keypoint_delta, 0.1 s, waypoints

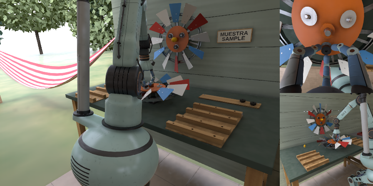R 20 276 1042, 0 100 1, 37 1 -93, 32, tips 0 -23 146, 21 12 146, -21 13 146. Base. Camera 390, -2 31 95, 100 6 0

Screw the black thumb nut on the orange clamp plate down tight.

R500496500468501475532501523t500499501i501501501m499500500 B500500500
